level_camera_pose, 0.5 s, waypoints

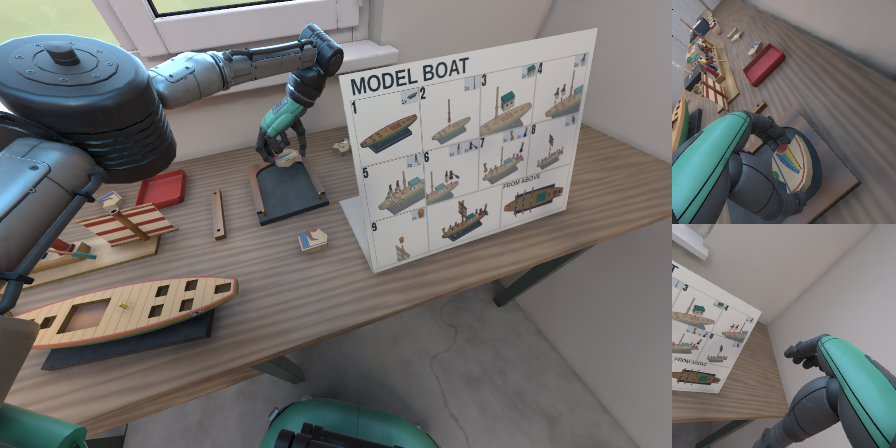R 387 18 126, 17 94 30, 16 -33 93, 96, tips 15 -12 123, 21 106 124, 4 106 125, -13 107 122, -28 104 102. L -137 305 475, 1 100 2, 98 -1 20, 57, tips 15 -12 124, 24 -83 125, 6 -84 125, -10 -43 56, -22 -42 51. Base. Camera 366, -5 77 63, 100 6 0
R597504281517594530516467593096t500500500i500500500m500500500r500500500l500500500 L466576369501600502598499520057t500500500i500500500m500500500r500500500l500500500 B500500500

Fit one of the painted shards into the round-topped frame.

L466579369500600501598500520042t501488499i499508499m500505499
